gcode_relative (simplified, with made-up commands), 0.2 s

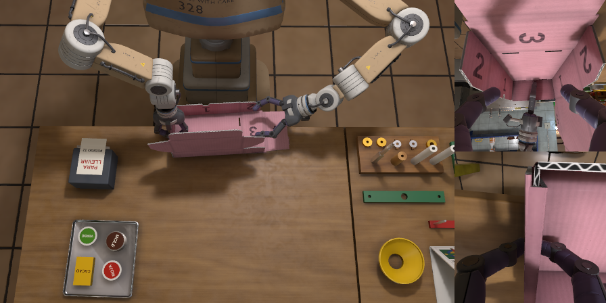R 398 -128 823, 18 1 -98, -7 100 0, 3, tips 0 -10 142, 0 10 142. L 366 141 883, 7 -81 -59, 100 8 1, 70, tips 0 44 146, 0 -43 147. Base. Camera 859 47 2103, -31 0 -95, -1 100 0

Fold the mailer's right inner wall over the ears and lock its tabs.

T1 G91 G1 X0.0 Y0.0 Z0.0 A0.0 B0.0 C0.0 S0.0
T2 G91 G1 X0.4 Y27.7 Z-24.2 A0.3 B0.4 C0.1 S70.4
